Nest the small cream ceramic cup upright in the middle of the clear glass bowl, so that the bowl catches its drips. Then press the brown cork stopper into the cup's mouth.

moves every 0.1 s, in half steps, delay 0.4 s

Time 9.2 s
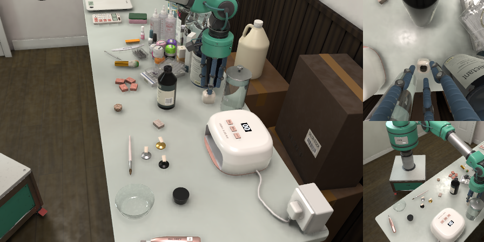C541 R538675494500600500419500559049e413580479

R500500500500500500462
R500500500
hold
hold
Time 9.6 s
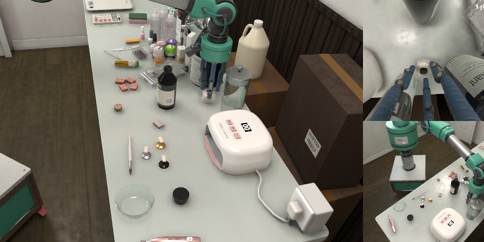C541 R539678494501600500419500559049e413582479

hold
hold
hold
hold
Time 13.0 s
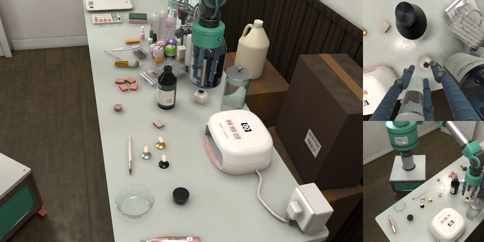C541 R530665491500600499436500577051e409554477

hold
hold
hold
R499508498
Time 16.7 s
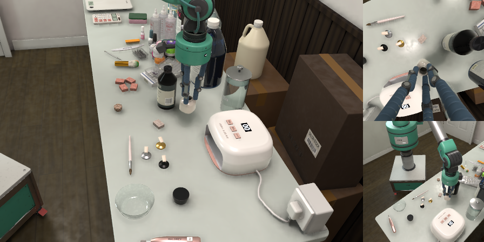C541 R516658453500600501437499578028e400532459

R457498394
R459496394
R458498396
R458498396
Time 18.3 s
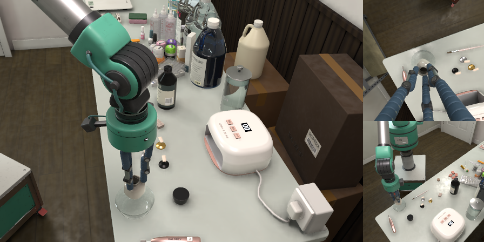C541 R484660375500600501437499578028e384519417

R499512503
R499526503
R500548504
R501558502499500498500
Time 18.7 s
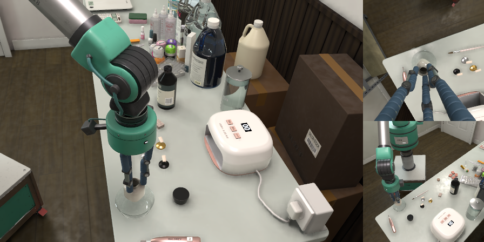C541 R484661375500600500437500578028e384520417

R501552502
R500534500
R500522500
R500516500
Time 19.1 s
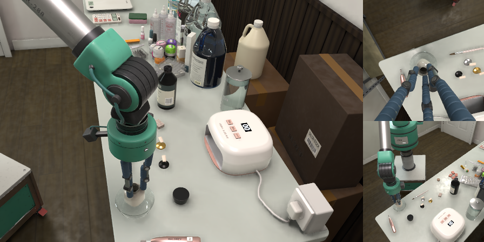C541 R484669375499600500437499578028e385523416

R500506500
hold
hold
hold
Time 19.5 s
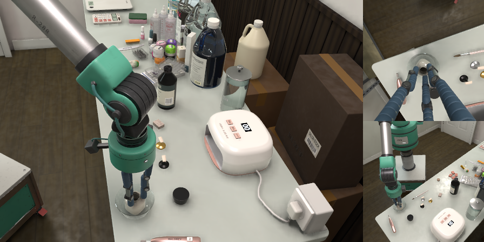C541 R484676375500600500437500578028e387528416

R498502501500500500514
hold
hold
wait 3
R498498501
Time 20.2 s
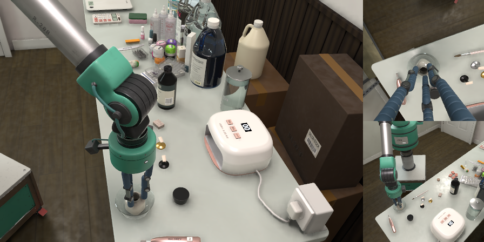C541 R484676375500600500437500578037e388529416

R495494504
R493496505
R494498507
hold
hold
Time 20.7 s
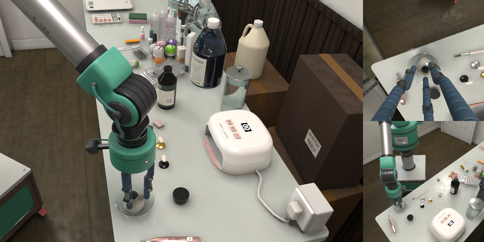C541 R484676376500600500437500578042e388529416

R500500500500500500468
hold
hold
hold
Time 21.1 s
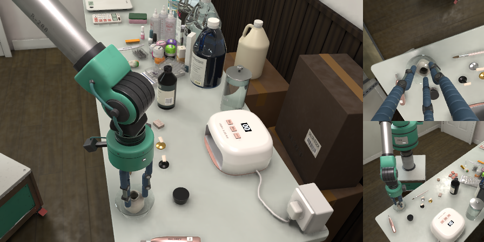C541 R483676377500600500437500578042e387527416

hold
hold
hold
hold
R501496497
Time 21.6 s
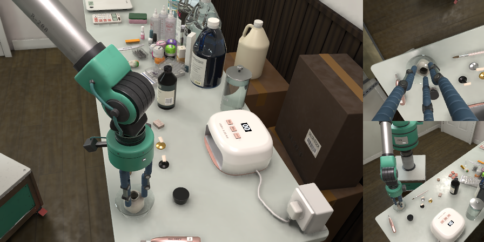C541 R483676377500600500437500578030e387527416

R504496494
R504498494
R504502494
R503502497
hold
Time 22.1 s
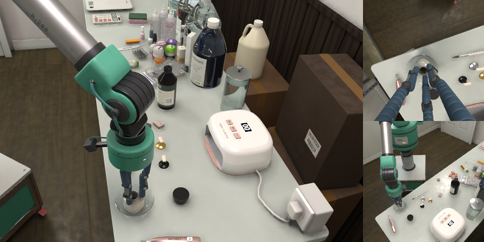C541 R483676376500600500437500578028e387527416

hold
hold
R498500501500500500514
hold
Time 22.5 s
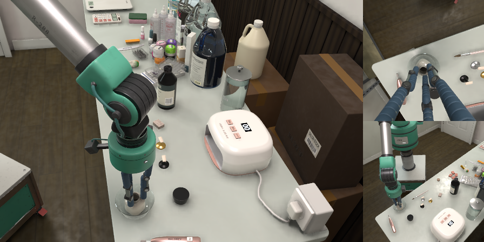C541 R484676375500600500437500578028e387528415

hold
hold
hold
hold
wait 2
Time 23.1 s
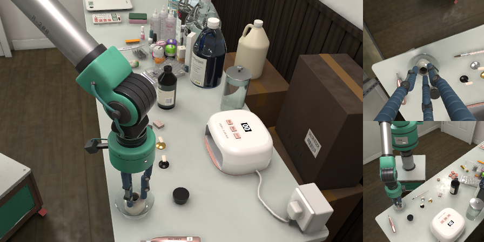C541 R484676375500600500437500578039e387528416

R500486500
R500472500
R498456510
R493452525
R485460552
R479478579
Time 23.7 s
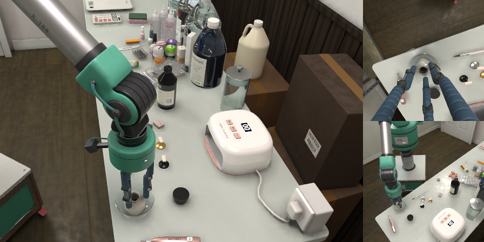C541 R484674375500600500437500578042e387528416

R475494598
R473496605
R470498608
R471500610
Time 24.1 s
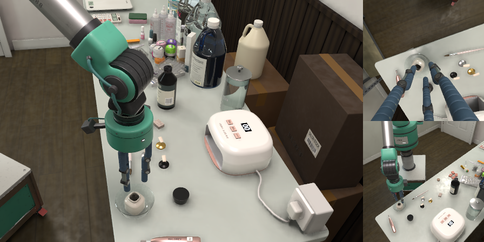C541 R482666383501600500437501578042e384520419

R471500610
R471498610
R471498610
R471498610
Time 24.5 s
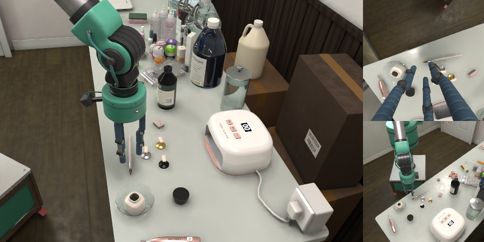C541 R476666406500600499437501578042e381511431

R470500608
R470500608
R470500608
R473500610503500501500
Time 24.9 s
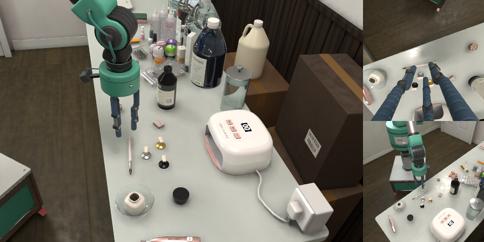C541 R470666429500600499437501578042e378505444

R474500607
R474506601
R479524577
R485542552
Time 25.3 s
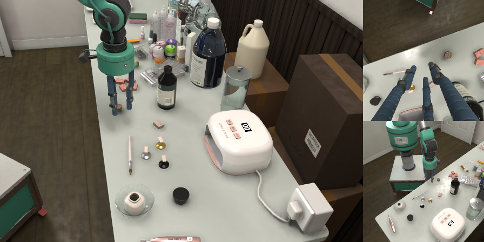C541 R464666452500600499437501578042e375501456

R493542525
R498532512
R499514503
hold
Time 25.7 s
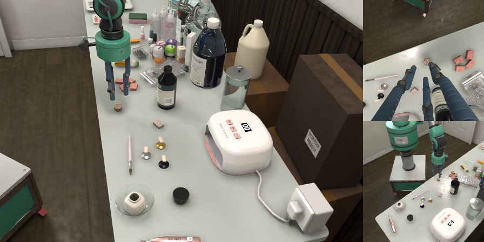C541 R459669471500600499437501578042e373500466

R499498498
hold
hold
hold
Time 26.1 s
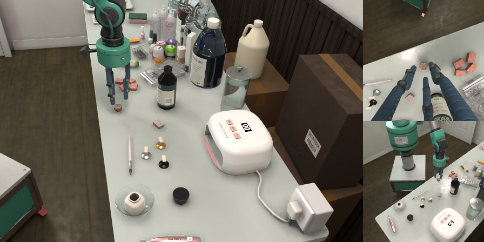C541 R459675474500600500437500578042e376504468

R500512500
R500524500
R501534502
R501536502
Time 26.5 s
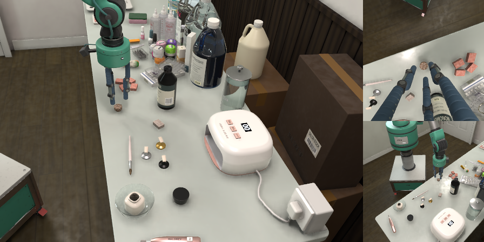C541 R459675474500600500437500578042e376504468

R500532500
R500524500
R500512500
hold
